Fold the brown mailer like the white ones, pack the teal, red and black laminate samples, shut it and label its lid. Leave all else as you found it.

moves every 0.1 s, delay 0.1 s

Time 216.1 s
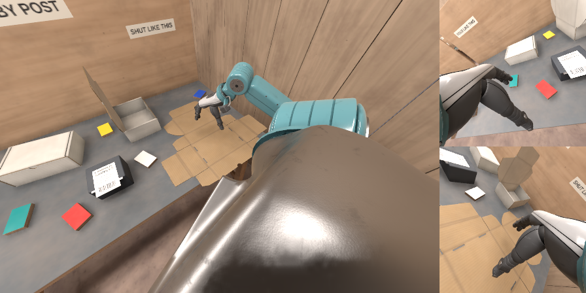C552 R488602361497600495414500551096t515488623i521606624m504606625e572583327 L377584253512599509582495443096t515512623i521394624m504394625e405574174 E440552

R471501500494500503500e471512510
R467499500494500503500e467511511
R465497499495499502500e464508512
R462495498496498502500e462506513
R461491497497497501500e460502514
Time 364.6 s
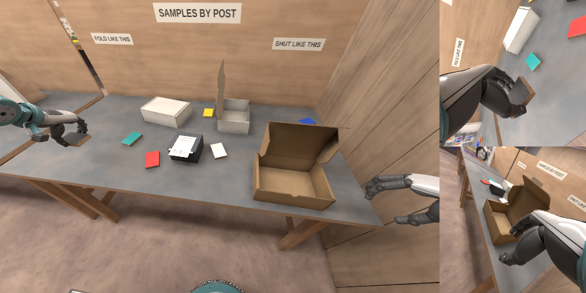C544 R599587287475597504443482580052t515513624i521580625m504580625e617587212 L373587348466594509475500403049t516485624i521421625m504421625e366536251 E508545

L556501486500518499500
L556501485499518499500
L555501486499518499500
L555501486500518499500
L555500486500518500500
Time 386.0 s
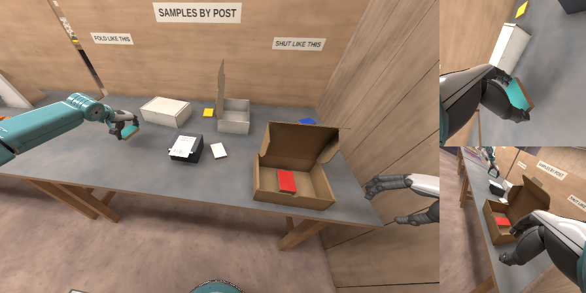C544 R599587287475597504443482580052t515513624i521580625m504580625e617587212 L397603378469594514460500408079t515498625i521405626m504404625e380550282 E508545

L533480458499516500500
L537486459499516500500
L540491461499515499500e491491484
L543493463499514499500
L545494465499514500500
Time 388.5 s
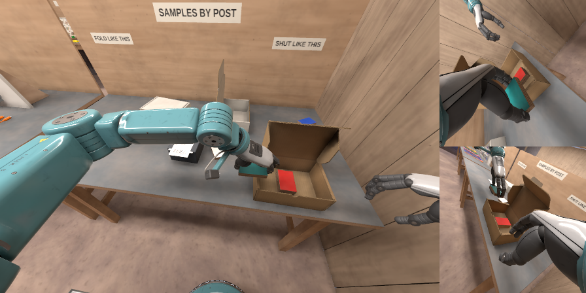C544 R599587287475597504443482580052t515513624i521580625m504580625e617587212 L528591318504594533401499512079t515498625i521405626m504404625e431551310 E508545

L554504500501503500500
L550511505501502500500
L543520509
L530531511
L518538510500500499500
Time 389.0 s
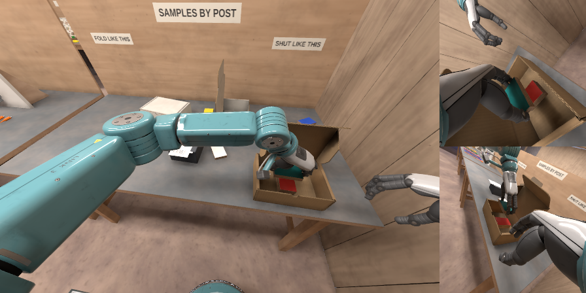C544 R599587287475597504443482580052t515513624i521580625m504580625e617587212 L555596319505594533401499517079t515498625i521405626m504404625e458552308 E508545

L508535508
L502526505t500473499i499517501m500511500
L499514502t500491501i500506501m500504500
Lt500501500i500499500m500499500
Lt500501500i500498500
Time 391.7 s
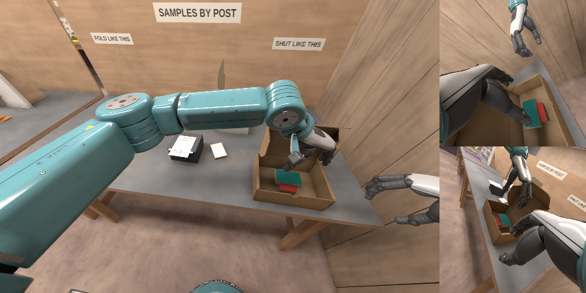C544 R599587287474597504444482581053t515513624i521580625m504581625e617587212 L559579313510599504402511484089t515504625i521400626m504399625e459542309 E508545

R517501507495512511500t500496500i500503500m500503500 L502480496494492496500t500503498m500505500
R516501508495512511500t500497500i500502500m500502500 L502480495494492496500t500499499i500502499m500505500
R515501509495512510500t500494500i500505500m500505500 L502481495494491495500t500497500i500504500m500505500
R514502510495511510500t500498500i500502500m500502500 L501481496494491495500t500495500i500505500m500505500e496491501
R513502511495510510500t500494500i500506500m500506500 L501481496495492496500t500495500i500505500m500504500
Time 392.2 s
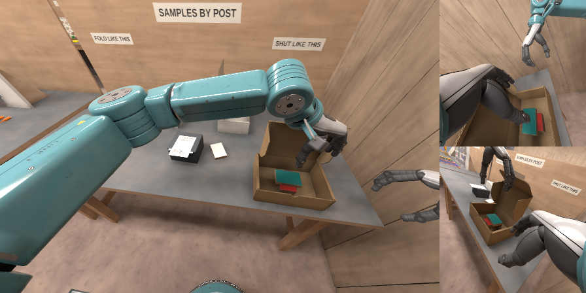C544 R607587291457590503465480592061t515509624i521585625m504585625e617588213 L560568310518598495407516467079t515501624i521406625m504407625e458539309 E508545

R512502512496509509500t500498500i500502500m500502500 L501482496495492496500i500505500m500505500
R510502512496508509500t500494500i500506500m500506500 L502483496494491496500t500496500i500505500m500504500
R507503512495507509500t500498500i500501500m500502500 L501484497494491496500t500496500i500505500m500505500
R506503512495506508500t500493500i500506500m500506500 L501485498494492496500t500496500i500505500m500504500
R504503512496505508500t500498500i500502500m500502500 L501487498494492497500t500496500i500505500m500505500
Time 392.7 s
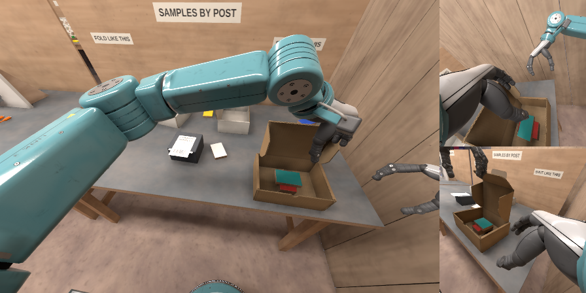C544 R612588297442581503483484597074t515503624i521591625m504591625e618587217 L561558308527596488415518451066t515494625i521414625m504414625e457535309 E508545

R502503512496504507500t500493500i500507500m500507500 L501489499493492497500t500496500i500505500m500504500
R500505514496503507500t500498500i500502500m500502500 L502490500493491497500t500496500m500503500
R495512525495502510500t500494500i500506500m500506500 L503490505491489497500t500496500m500502500
R491521536494502512500t500498500i500502500m500502500 L505489510488487497500t500496500i500503500
R490528542494501511500t501495500i500505500m500505500 L508491515487487496500t501489499i500508499m500504499
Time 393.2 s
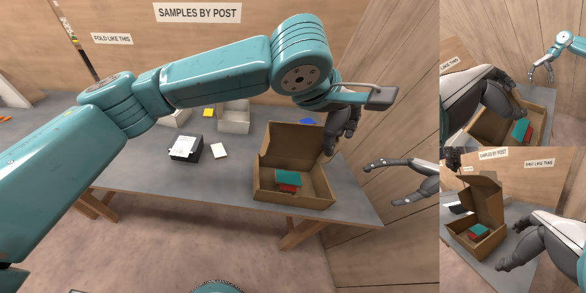C544 R612591306430571500492491599086t515496624i521597625m504597625e619586224 L563552308535592481426515435054t515489625i521420625m504419625e457533309 E508545

R489531542495499510500t501498500i500502500 L509492519487487496500t500500499i500501500m500501500e506493498
R487530537495497509500t500496499i500504499m500505500 L512493525487487497500t500501500e508485496
R484526530495495507500i500502500 L516494533489488497500t499503500e513481493
R478520518497492505500t500497499i500503499m501504500 L519500541493492498500i500498500e518483490
R472514508499490503500t500499500i500501500m501501500 L520507546e526488487
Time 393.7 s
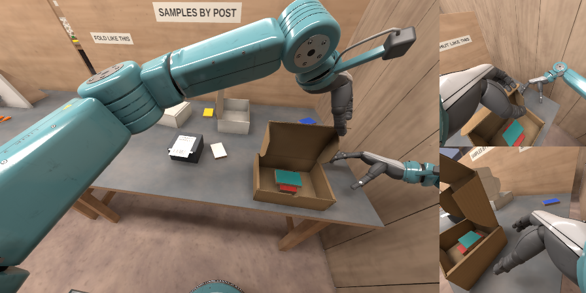C544 R605605326418556490488500599096t515491624i521603625m504603625e613586246 L569548320546583469444501417050t515486624i521422625m504421625e462528307 E508545

R469509501500489502500t500498500i500502500m500502500 L516517544e528498488
R470506498501489501500 L511522537e525508490
R481503498501493501500 L505516522
R493501499 L501506508
hold
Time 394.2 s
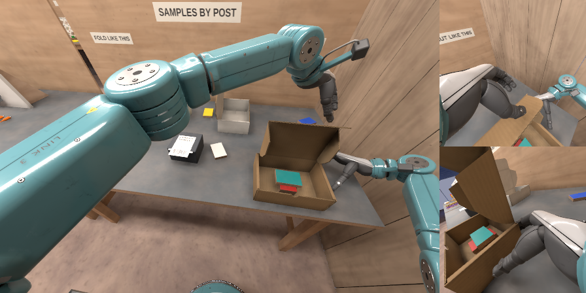C544 R590610326419553475471500596096t515488623i521605625m504606625e607588252 L576555339548582468446499416050t515486624i521421625m504421625e475527301 E508545

L500500500501499499500
Ri500502499
hold
hold
hold
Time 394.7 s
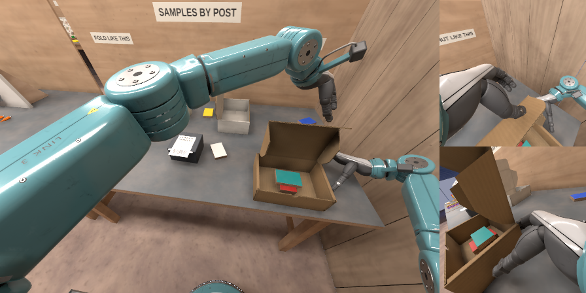C544 R590610326419553475471500596096t515488623i521604625m504606625e607588252 L576555339549582470447500415050t515486624i521421625m504421625e475528302 E508545

hold
Ri500504499 L499500499
hold
hold
Ri500501500
Ri500499500
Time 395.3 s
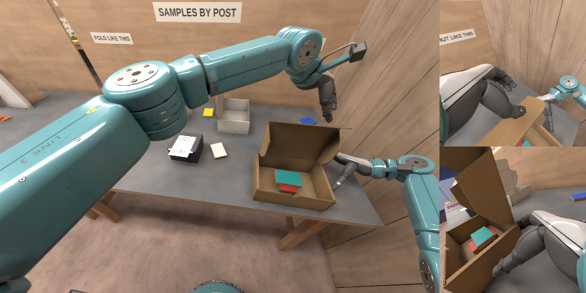C544 R590610326419553475471500596096t515488623i521607624m504606625e607588252 L576555339549582470447500415050t515486624i521421625m504421625e474528302 E508545

hold
L499503495
L497510483500501500500
Ri500504499 L495518472
Ri500505498 L494522467
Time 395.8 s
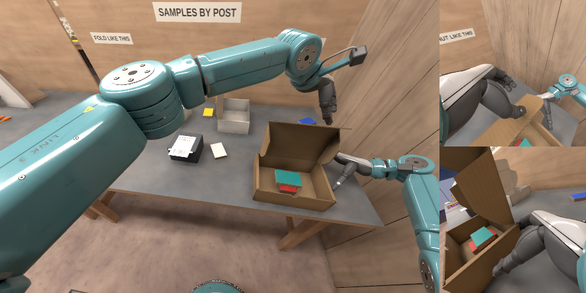C544 R590610326419553475471499596096t515488623i521602625m504606625e607588252 L575556336549582469446500416050t515485624i521421625m504421625e471528304 E508545

L494525466498500501500t500501500m500499500
Ri500503499 L495528467497500501500
Ri500502499 L495529469t500502501
L495527473504500499500e491514504
L496522478510500498500m500501500e492522504
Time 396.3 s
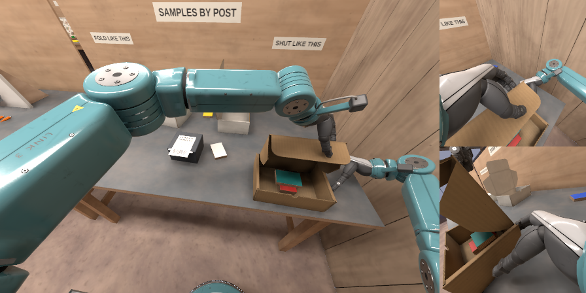C544 R590610326419553475471499596096t515488623i521605624m504606625e607588252 L572570318548581468446498416050t516486624i521420625m504420625e463530307 E508545

L497516484515501497500t498499500e494526503
L498512489517501496500t499498500i500501500m500501500e495525502
L498509492518501495500t499492499i500504500m500501500
L498510493518501495500m500501500
L499511494518501495500t499492499i500504500m500502500
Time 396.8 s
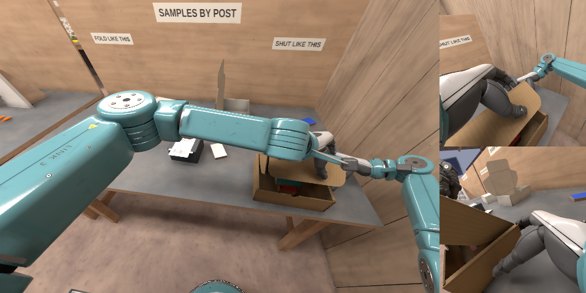C544 R590610327419553475471500596096t515488623i521606624m504606625e607588252 L571578311554584489446524419051t516486625i521421625m504420625e459542309 E508545

L499512494517502494500i500505499
L499512495517503494500t499494499m500503499
L498512496518503494500i500505500e495522497
L498512497518504493500m500502500e494522497
L499513498517505493500e493524496
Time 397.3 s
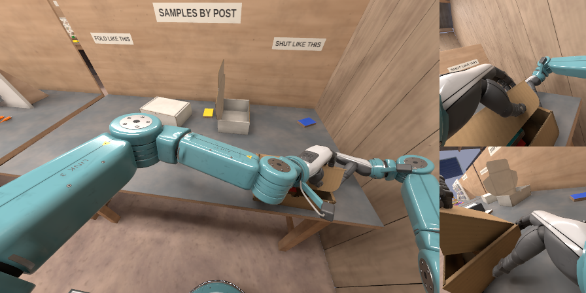C544 R590610327419553475471500596096t515488623i521606624m504606625e607588252 L570584308563577512447553434043t517481624i521422625m504423624e457554308 E508545

L499514499516506493500t498497500e492525495
L499513499516506494500t499495500i500505499m500501500e492523495
L499514499515507496500e492518496
L499513499511506500500t499493499i500506499m500502500
L500510498502503505500t498492499i500507499m500503500
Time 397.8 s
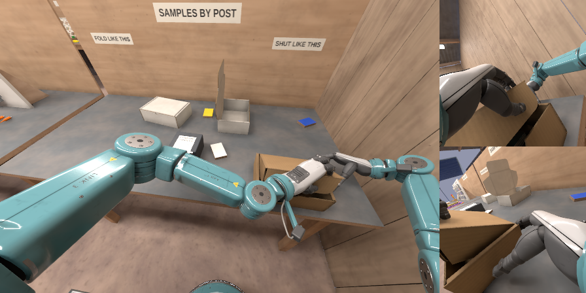C544 R590610327419553475471500596096t515488623i521606624m504606625e607588252 L570589306573564524449575458041t517480624i521424625m504425625e453565306 E508545

L500506497494499507500t498491498i500508499
L500501498488496507500m500503499
L501499498485494507500t498494499
L501498498484494506500t498499500i500503500m499500500e509483503
L500499497484494506500t498507501i500498500m500496501
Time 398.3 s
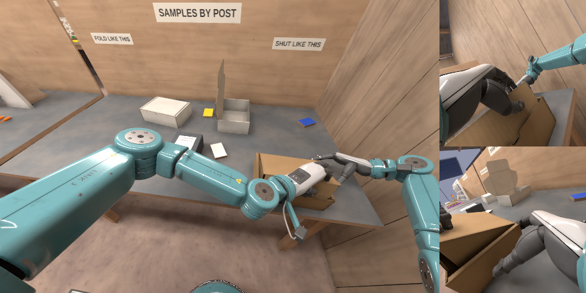C544 R590610327419553475471500596096t515488623i521606624m504606625e607588252 L570592304566573517443564448031t517474623i521428625m504428624e455561307 E508545

L500499497484493506500t499511501i500495500m500495501
L500499495485493504500t499509501i500495500
L500501494488494502500t500507500i500494500m500495500
L499505493492495500500t500504500i500497500e503512496
L499509492494495499500t500506500i500495500m500495500e501520494
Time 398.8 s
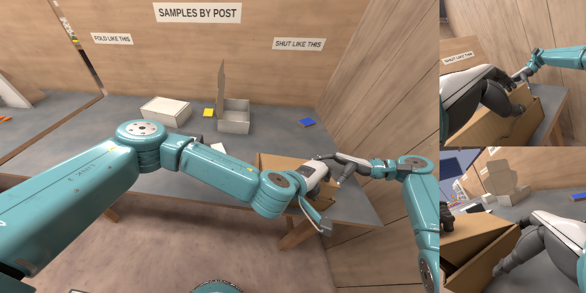C544 R590610326419553475471500596096t515488623i521606624m504606625e607588252 L569592302558581503446542427046t515483624i521423625m504421625e459556307 E508545

R505496501500498498500t500502501i500498501m500498500 L499513492497496498500t500504500m500498500e500525492
R517486505501496495500 L499516493501498498500t500504500i500496500m500498500e498529490
R525478507502493493500t500504501i500496501m500496500 L499519494504500498500e496530489
R521476507503491492500t500508502i500493502m500499500 L499519496505501498500m500501499
R513477505504491491500t500502501i500497501m500499500 L499517498504500498500m500502499
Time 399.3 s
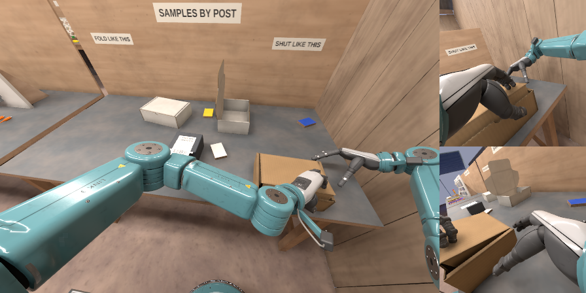C544 R597605328424558472465500594096t515490624i521603625m504604625e609581258 L569599298561579505451542423058t515489624i521417625m504413625e459570303 E508545

R506481503504492492500t500503500i500498500 L500515499503500499500m500503499
R500485502504492493500t500508502i500494501m500496500 L500512500m500504500
R497487504504492493500t500499500i500501500m500499500 L500507500m500504500
R495487505504491493500t500501500i500497500m500495500 L499497500500501500500t500503500i500498500m500502501
R494487506505491493500i500499499m500495500 L499485500500502502500
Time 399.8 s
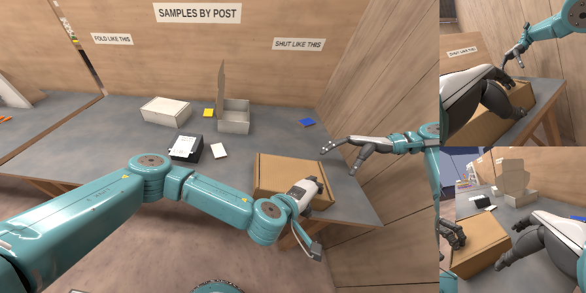C544 R600596330438571466451499587085t515498626i521597626m504601625e610571265 L568605298562578509452547426059t515489624i521417625m504414625e458575300 E508545

R493487507506490493500t500505499i500493499m500491500 L499475500501503503500t500505500i500496500m500499500e500478511
R490486508506489492500t500502499i500499499m500495500 L498477500501504503500m500497500e500476511
R488487508506489492500t500506500i500497500m500495500 L497484500501505504500t500503500i500497500m500496500
R486487509507488492500t500503500i500496500m500495500 L497488501502506505500t500503500i500496500m500495500
R484488508508488492500t500504500m500495500 L497489501504506505500t500503500
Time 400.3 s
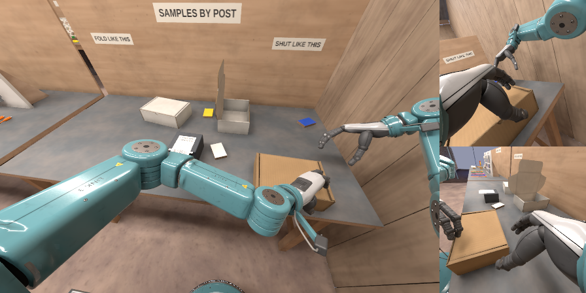C544 R596589334456582463435499576079t515500625i521593625m504593625e608564271 L567596298559581506445545430066t515494624i521413625m504413625e457566305 E508545

R480488508508487491500t500503500i500496500m500495500 L497490502504507506500t500505500i500495500m500495500
R482490507507489492500t500503500i500496500m500496500 L497490502505509508500t500503500i500497500m500497500
R489494504504494496500t500504500 L496490502506510508500t500505500i500495500m500495500
L495491503506510509500t500503500i500497500m500497500
Rt500501500 L495492503507511510500t500505500i500495500m500495500e500463505
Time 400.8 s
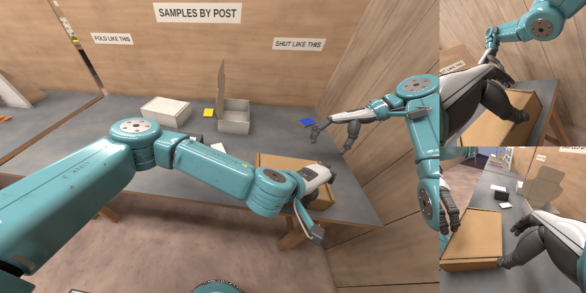C544 R589584337474591467421500562067t515505625i521587626m504586625e604561276 L565591298549587505430543443077t515499624i521407625m504407625e456554308 E508545

Rt500507500i500494500m500497500 L496493503507512511500t500503500i500498500m500497500
Rt500499500i500499500m500499500 L496494503507512511500t500504500i500496500m500496500
Rt500502500i500499500 L495494503507512511500m500497500
Rt500499500i500503500m500501500 L495495503508512511500t500504500i500496500m500496500
Rm500501500 L496496503506510509500
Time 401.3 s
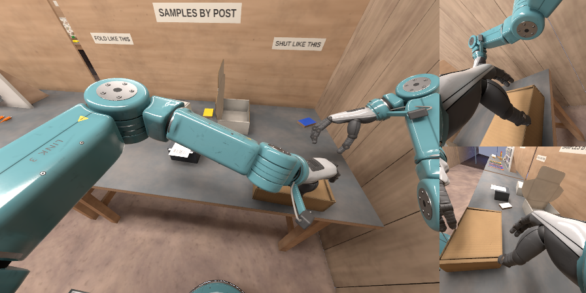C544 R589584337474591467421500562061t515508625i521584626m504584625e604562276 L562588300533594509412533465089t515505624i522401625m504402625e456534309 E508545

L498498501503505505500
hold
L500500500500500500500
hold
B497501500
B486501499
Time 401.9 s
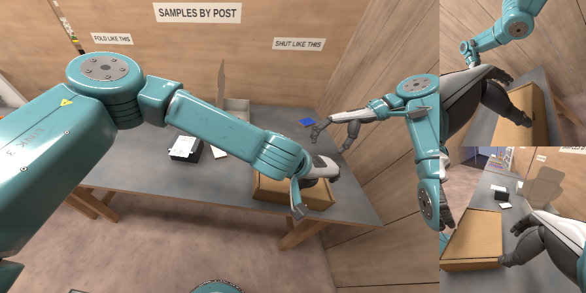C544 R589584337474591467421500562062t515508625i521585626m504585625e604562276 L560587301525596512407528475094t515508624i522399625m504399625e458527308 E508545

B471500498
B458500498
B454501497
B459501497
B471501498
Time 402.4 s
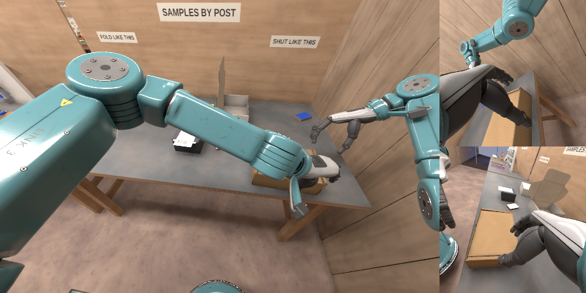C544 R589584337474591467421500562062t515508625i521585626m504585625e604562276 L560587301526596512407528475094t515508624i522399625m504399625e458527309 E508545

B488500500
hold
hold
hold
hold
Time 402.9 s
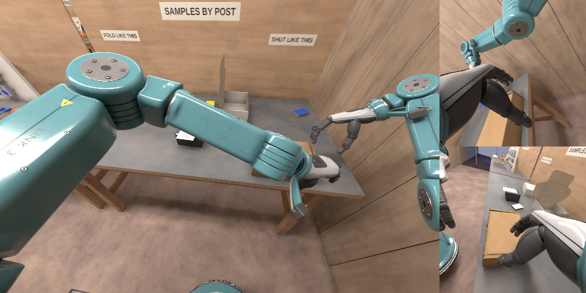C545 R589584337474591467421500562062t515508625i521585626m504585625e604562275 L560587301525596511407528475094t515508624i522399625m504399625e458527308 E508545

hold
hold
hold
hold
R497499504503499498500 L481501511500496495500t500497501i500502501m500501500
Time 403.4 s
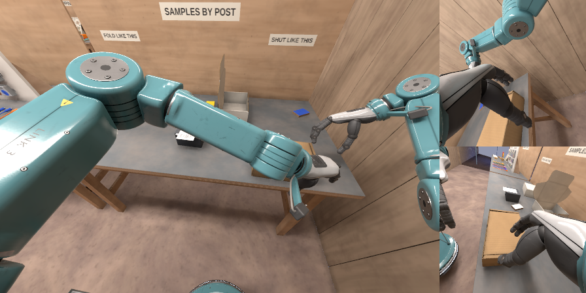C544 R589584337474591467421500562062t515508625i521585626m504585625e604562276 L560587301526596512407528475094t515508624i522399625m504399625e458527308 E508545

R493497508506499495500t500506500i500496500m500497500 L462502522500493489500t500491502i499506501m500503500
R490496510508498494500t500501500i500498500m500498500 L453502526500492487500t500495500i500505500m500505500
R491497510508498495500t500504500i500496500m500495500 L455502526500492487500t500493501i500505501m500503500
R493497509508498495500t500504500i500495500m500495500 L457502525500491488500t500504499i500498499m500502500e441531494
R492497509508498494500t500504500m500495500 L456502526499491488500t500499499i500503499m500505500e443529488
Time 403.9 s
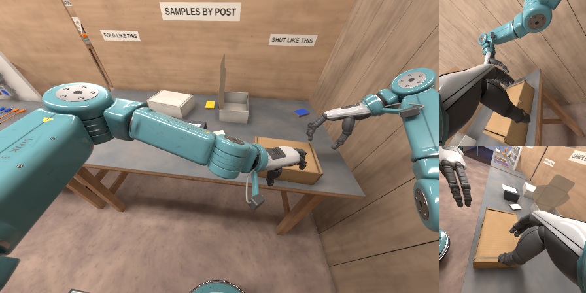C544 R586583341482595476420500560057t515511625i521583626m504583625e603562276 L544587311540590516417543465082t515501625i521404626m504403625e434541311 E508545

R491497510508499494500i500495500m500495500 L455502526500491487500t500500499i500502499e444530482
R492498510508499495500t500504500i500495500m500495500 L455503526500491487500t500496499i500504500m500505500
R492497509508498495500t500504500i500495500m500496500 L456503525500492488500t500497500i500506500m500505500
R492497509508498494500t500504500i500495500m500495500 L456502525500492487500t500496500m500505500
R492498509508498494500t500505500i500496500 L456502526500491487500t500495500m500505500
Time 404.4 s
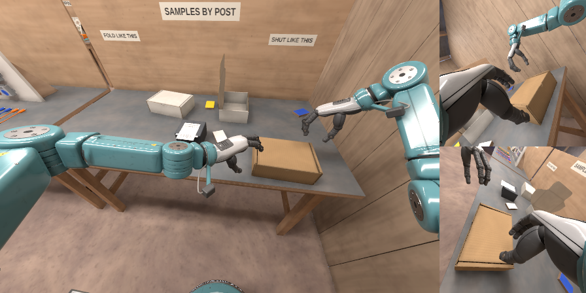C544 R582582347492599490418499557043t515517625i521575626m504575625e602563277 L520587325557579523436560453076t515499624i521408625m504409625e404556300 E508545

R492498509508498495500t500505500i500495500m500495500 L456503526500491487500t500493500i500505500m500505500
R492498509507498495500t500505500 L457503526500491487500t500496500i500505500m500505500
R492498509507499495500t500506499i500495499m500498499 L457503526500491487500t500496500i500505500m500505500
R495498506505499497500t501513497i500491498m500495499 L456503527499491487500t500496500i500505500m500505500
Rt500501500i501500500m500499500 L456503529499490486500t500494500i500505500m500505500
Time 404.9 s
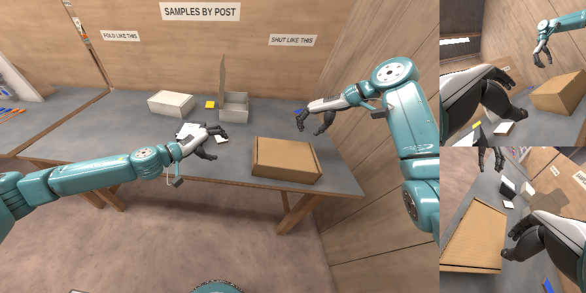C544 R578580353503600504416500555031t515523625i521569625m504569625e600564278 L497588339570563533461573444061t515493625i521416625m504416625e388572281 E508545

Rm500500501 L456503529500490486500t500496500i500505500m500505500
L456504525500491487500t500496500i500505500m500505500
Ri500502500 L457507516503493490500t500496500i500504500m500504500
L460513507506494494500t500496500i500504500m500504500e520537463
L463522502510493499500t500496500e528538462
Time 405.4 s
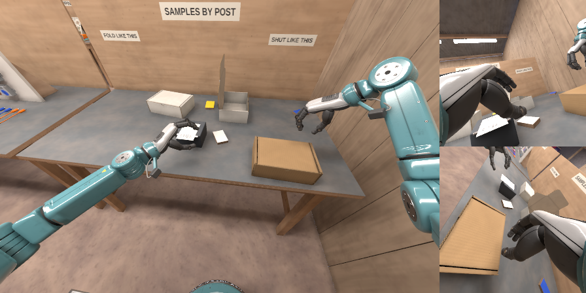C544 R577580353504600506416500554028t515525625i521568625m504568626e600564278 L474589353577546544486579441048t515486625i521423625m504424625e390590261 E508545

L468530501512493502500t500496500i500503500m500503500e535535467
L475530506511494502500t500495500e537527481
L482525511508495501500i500503500e532518496
L491514509504497501500t501489498i500508499m500504499e518509502
L497505504t500498500i500501500m500501500e506503502
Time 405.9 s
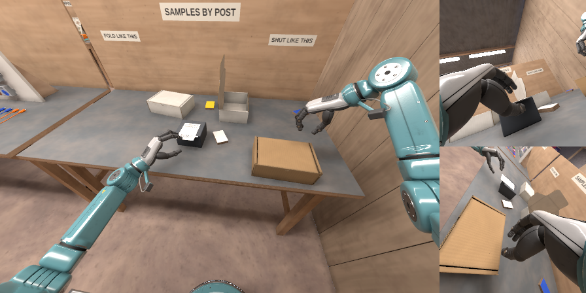C544 R577580353504600506416500554029t515525625i521569625m504568626e600564278 L458603356571538560491589454038t515480625i521427625m504427625e406606249 E508545

Lt500501500i500498500m500499500e500500501
hold
Lm500499500
Lt500501500
L501499500
R501500501 L501499501
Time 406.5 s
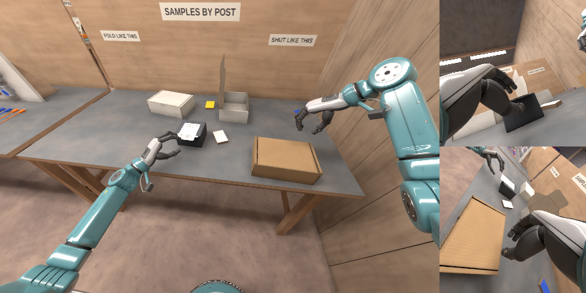C544 R577580353504600506416500554029t515525625i521569625m504568626e600564278 L457604357570538561491589455037t515479624i521427625m504427625e408607249 E508545

hold
hold
hold
L503500506t500498500i500502500m500502500
L507500512t500497500m500501500
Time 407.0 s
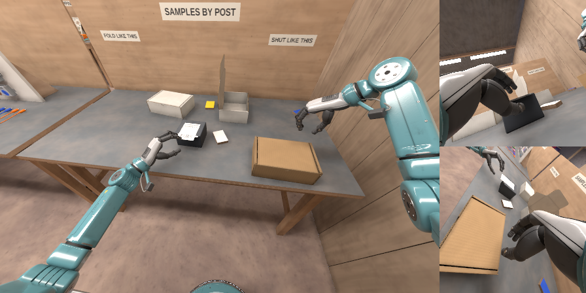C544 R578580354504600506416500554029t515525625i521569625m504568626e600564278 L457604357570538561491589455036t515479624i521427625m504428625e408607249 E508545

L509500515500499500500t501492499i500504500m500502500
L508500515t500496500i500504500m500504500
L508500515500499500500t500496500i500504500
L507499514t499501500i500501500m500502500
L504500508t500497500i500502500
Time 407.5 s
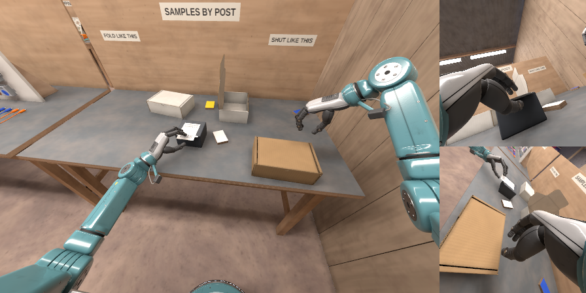C544 R578580354504600506416500554029t515525625i521569625m504568626e600564278 L462604365569537562492589455026t515473624i521433625m504432625e412607257 E508545

L501500503t500499500m500502500
Lt500498500m500501500
Lt500494499i500505499m500503500
Lt500497500i500504500m500504500
Lt500497500i500504500m500504500
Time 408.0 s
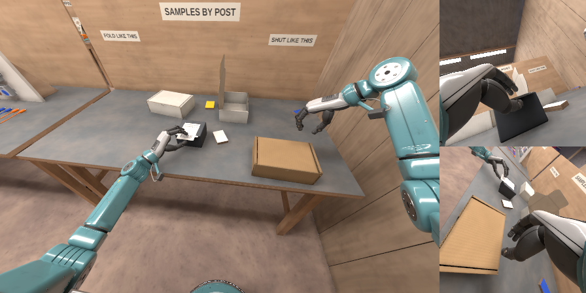C544 R578580354504600506416500554029t515525625i521569625m504568626e600564278 L462604367569537562492589455019t515470624i521436625m504434625e413607259 E508545

Lt500498501i500503501m500505500
Li500504500m500505500
Lt500497500i500505500m500505500
Lt500495500i500506500m500505500
Lm500505500
